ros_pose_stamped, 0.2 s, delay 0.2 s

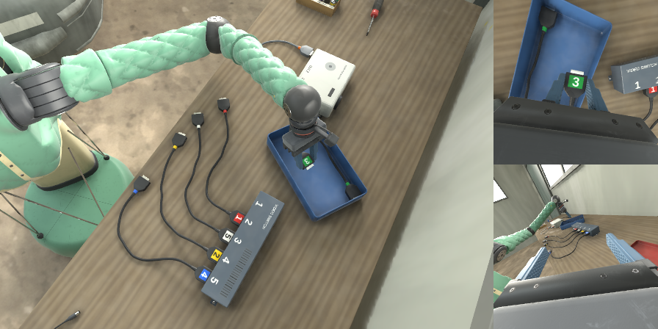R 687 -34 248, -7 100 -7, 99 6 -12, 110. L 530 824 118, 33 6 -94, 16 -99 -1, 39. Camera 821 482 1014, -36 19 -92, 43 90 2
right_pose: {position: {x: 0.6866, y: -0.0343, z: 0.2479}, orientation: {x: -0.532, y: -0.504, z: -0.435, w: 0.524}}
right_gripper: {position: 0.1100}
left_pose: {position: {x: 0.5296, y: 0.8241, z: 0.1184}, orientation: {x: -0.982, y: -0.078, z: -0.170, w: 0.016}}
left_gripper: {position: 0.0390}

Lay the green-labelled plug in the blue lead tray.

right_pose: {position: {x: 0.6868, y: -0.0347, z: 0.2477}, orientation: {x: -0.531, y: -0.503, z: -0.435, w: 0.524}}
left_pose: {position: {x: 0.5299, y: 0.8371, z: 0.0506}, orientation: {x: -0.975, y: -0.114, z: -0.190, w: 0.026}}
left_gripper: {position: 0.0291}
